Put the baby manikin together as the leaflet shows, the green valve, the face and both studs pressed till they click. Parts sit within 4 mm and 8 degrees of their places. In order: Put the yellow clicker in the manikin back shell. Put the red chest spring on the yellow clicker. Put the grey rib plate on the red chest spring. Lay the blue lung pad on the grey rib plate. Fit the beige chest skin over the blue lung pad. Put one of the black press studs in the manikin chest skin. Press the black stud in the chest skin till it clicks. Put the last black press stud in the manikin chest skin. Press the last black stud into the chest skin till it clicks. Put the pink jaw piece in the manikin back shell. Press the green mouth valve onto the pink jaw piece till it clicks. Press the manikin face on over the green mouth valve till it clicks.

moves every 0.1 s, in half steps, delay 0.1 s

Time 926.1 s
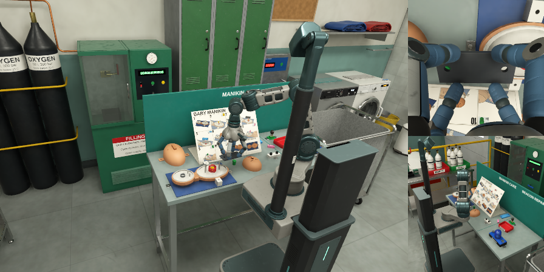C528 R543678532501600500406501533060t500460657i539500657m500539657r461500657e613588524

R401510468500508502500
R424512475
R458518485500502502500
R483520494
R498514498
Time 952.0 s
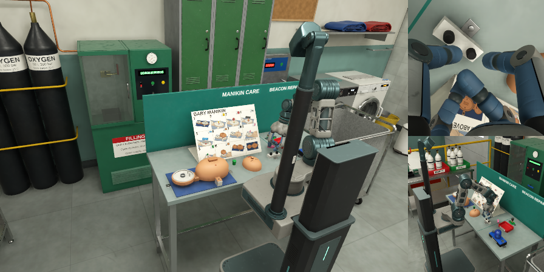C528 R615691578477597491411476462000t500463658i525500657m500480623r475500657e643587527

Rm500495488
Rt500511500m500498490
Rt500517501m500499491
Rt500525494m500500491
Rt500533482m500500492
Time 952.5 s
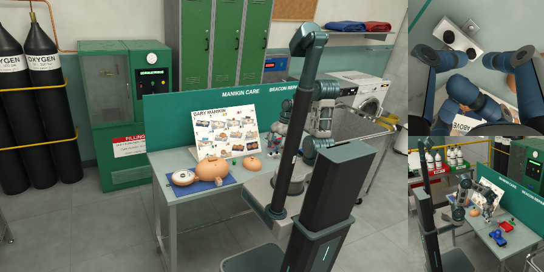C528 R615691578477597491411476462000t500481657i525500657m500476607r475500657e643587527

Rt500533478m500501492
Rt500527479m500501494
Rt500522481
Rt500518483
Rt500513487m500498500
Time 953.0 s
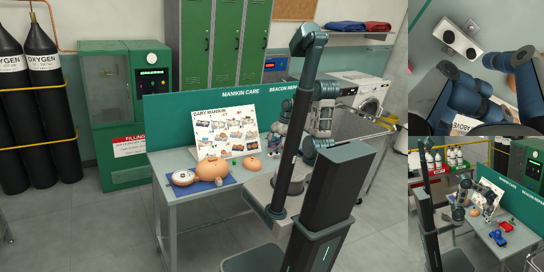C528 R615691578477597491411476462000t500518631i525500657m500480598r475500657e643587527

hold
hold
R500508500
R500520500
R500534500500500498500
R500544500
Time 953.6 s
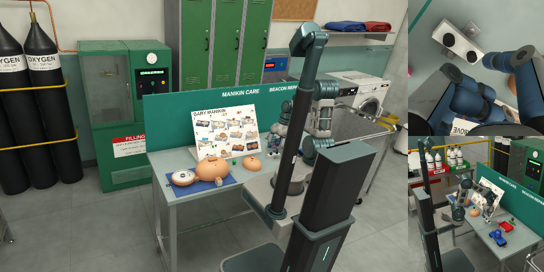C528 R615694578477597491411476462000t500520629i524500657m500481597r475500657e643587528

R500538500
R500526500
R500512500
hold
hold
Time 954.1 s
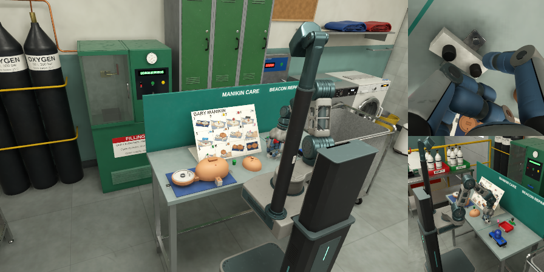C528 R615702578478597491411476462000t500520629i524500657m500481597r475500657e642589534

Ri490500501r510500501
hold
Ri489500499r511500499
Ri487500496r513500496
Ri484500494r515500495
Rr516500495
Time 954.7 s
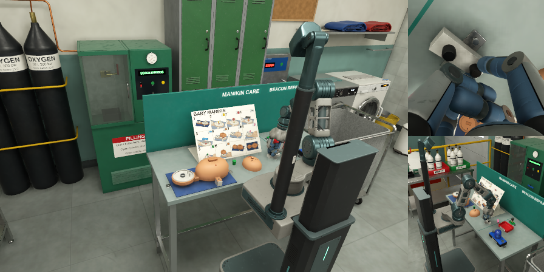C528 R615702578478597491411476462000t500520629i515500658m500481597r484500658e642589533

Ri485500493r516500493
hold
Ri484500492
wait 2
R500488500
R500474500
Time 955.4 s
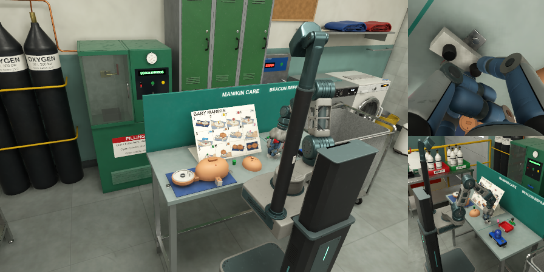C528 R615701578478597491411476462000t500520629i515500659m500481597r486500660e642588533

R496460498500498500500
R485452494500494500500
R454452485502484500500
R420458473502474498500
R391468463502462496500
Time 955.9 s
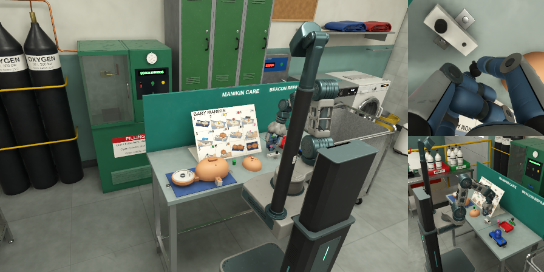C528 R608690575479597490414477455000t500520629i515500659m500481597r486500660e641586527

R374478459503452496500
R368484455504446498500
R366488454502442498500
R366492454500438498500
R366496456498436498500
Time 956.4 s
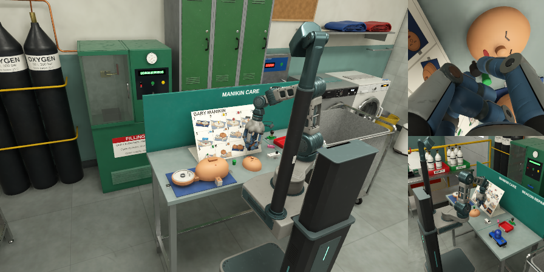C528 R571685563490598484448482416000t500520629i515500659m500481597r486500660e624586532

R366498456498438500500
R368500453498440500500
R368500453496442500500e389526531
R368502455494446503500e385536530
R374506457494454503500
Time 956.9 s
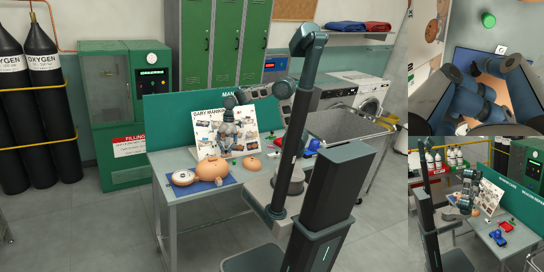C528 R535684551501598479500479402000t500520629i515500659m500481597r486500660e595592542

R387510461494462503500
R412514470496474502500
R443518481498484502500
R475522491
R494526499
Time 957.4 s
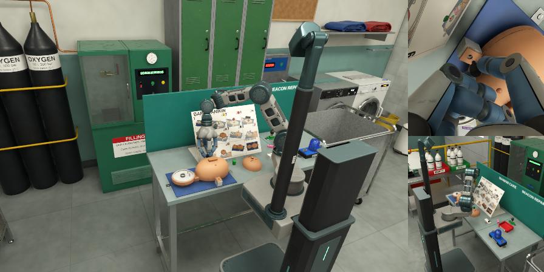C528 R515688544506597477522476405000t500520629i515500659m500481597r486500660e576598544

R500518502
hold
hold
hold
R502500498
R502502496500500502500
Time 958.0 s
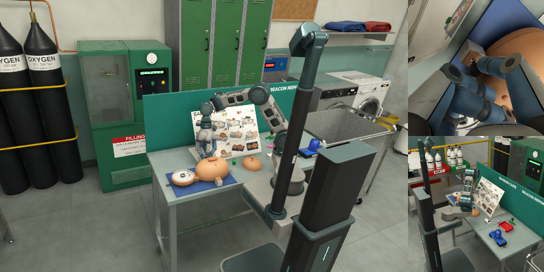C528 R515691544505597477522476405000t500520629i515500659m500481597r486500660e575599544

R502506498
R502508500
R500510500
R500512500
R500512500
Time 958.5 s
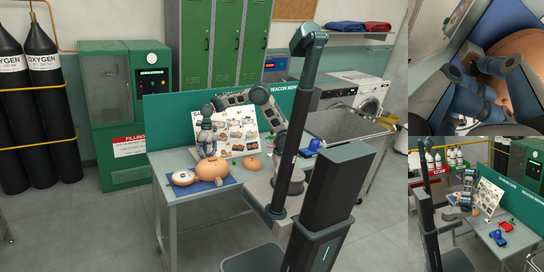C528 R515693543505597477522476405000t500520629i515500659m500481597r486500660e575599544

R500512500
R500510500
hold
hold
Ri493500497r506500497
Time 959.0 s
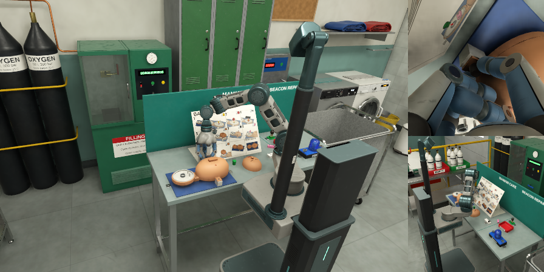C528 R515695543505597477522476405000t500520629i515500659m500481597r486500660e574600544

Ri508500501r492500501
Ri510500500r490500500
Ri510500500r490500500
Ri504500499r496500499
Ri499500499r501500499
Ri497500499r502500499
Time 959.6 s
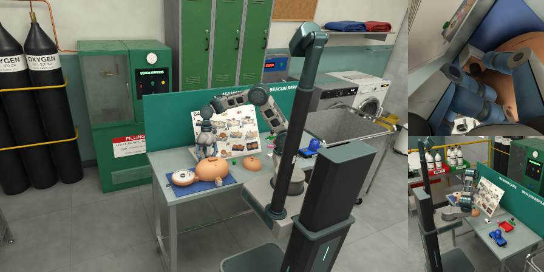C528 R515695543505597477522477405000t500520629i523500659m500481597r477500659e574600544

Ri498500499r502500499
Ri499500499r501500499
hold
Rr500500499
hold
R500498500
R500492500
R500484500
R500480500
R500482500
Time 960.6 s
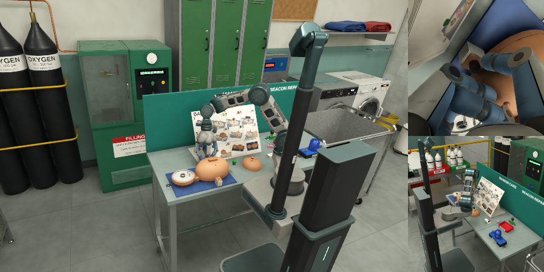C528 R515693543504597477522477405000t500520629i522500658m500481597r478500657e575599544

R500488502
hold
hold
hold
Ri490500500r510500500
hold
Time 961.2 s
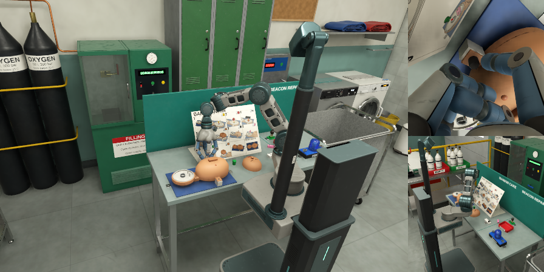C528 R515691543504597477522477405000t500520629i522500658m500481597r478500657e575598544

Ri489500499r510500500
Ri492500498r508500499
Rr506500498
Ri497500499
hold
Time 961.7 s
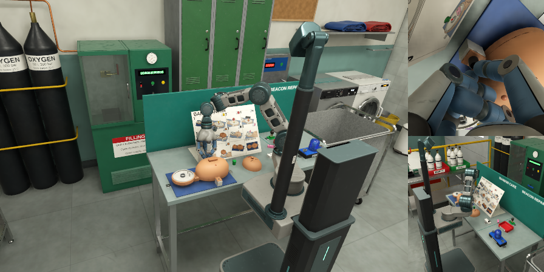C528 R515691543505597477522476405000t500520629i509500657m500481597r492500656e575599544

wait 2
R500502500
R500508498
R500512498
R500512500
R500512502
R500512500i498500499
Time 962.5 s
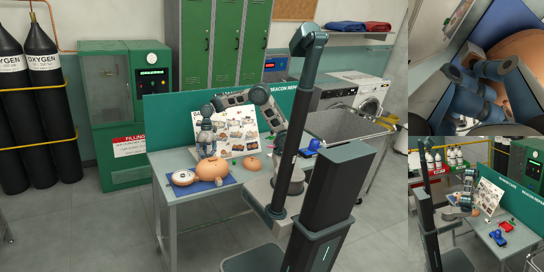C528 R515693543505597477522476405000t500520629i508500656m500481597r491500656e575599544

R500516500i498500499
R500520500i497500499r503500499
R500524500r504500499
R500528500i496500500r505500499
R498502502500500500500r506500499
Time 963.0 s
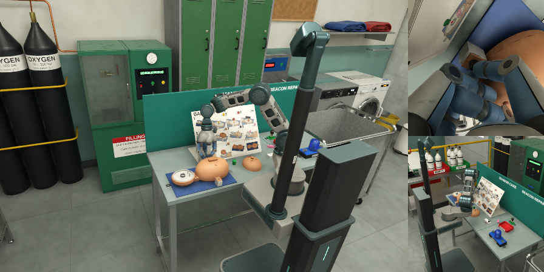C528 R515694543504597477522477405000t500520629i508500656m500481597r491500656e575599544

R498500500i495500500r507500499
hold
R500504498500500500500i499500498r500500499
hold
hold
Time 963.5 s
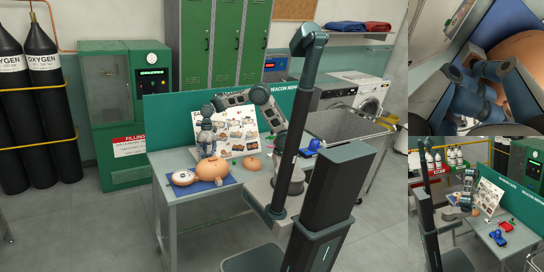C528 R515693543504597477522477405000t500520629i509500657m500481597r492500657e575599544

R502490498500500498500
R502476498i498500499
R500464500
R500456500i499500500
R500452500
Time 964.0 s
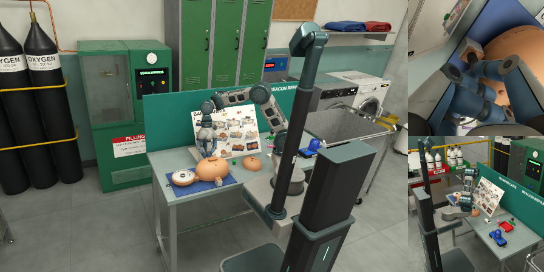C528 R515688543505597477522477405000t500520629i509500656m500481597r492500657e576598544

R500454500
R500470500
hold
hold
hold
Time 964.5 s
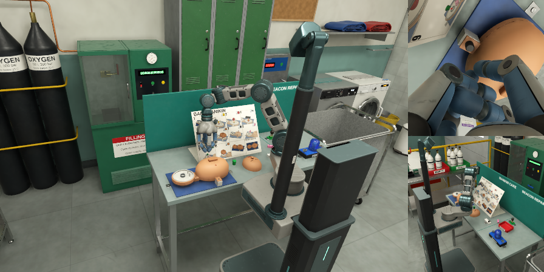C528 R515680543505597477522477405000t500520629i509500657m500481597r492500657e577595543

R515502504500502500500
R532502512500508500500
R561502521502516500500
R586504532504522500500
R609506539504532500500
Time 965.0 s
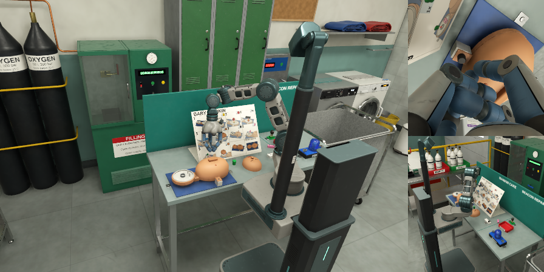C528 R524681546503597478514477404000t500520629i509500657m500481597r492500657e584594543

R624506544504542500500
R630506545504548500500
R632506545504550500500
R630506547502554500500
R630506547502556500500
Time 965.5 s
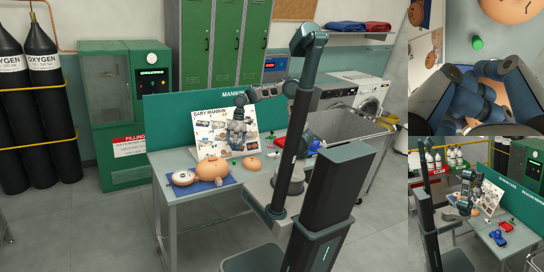C528 R558682558494598482474481405000t500520629i509500657m500481597r492500657e613587537

R630506547500556500500
R630506547500556500500
R629508547498556500500
R628510545498554502500
R629512547498550502500
